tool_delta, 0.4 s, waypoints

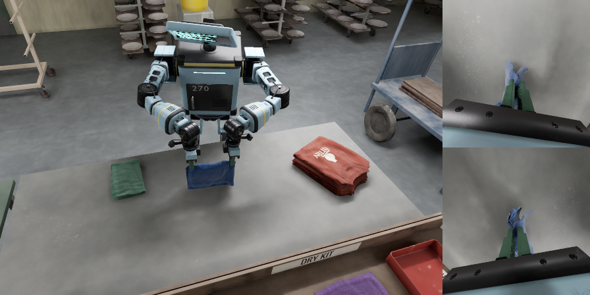R -117 1027 1029, 0 100 -1, -17 1 99, 7. L 77 1026 1060, 0 100 0, 16 0 -99, 8. Base. Camera 2004, 2 66 75, 100 -3 0

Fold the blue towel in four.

R513474505500500484497 L485498505500500484498 B500500500
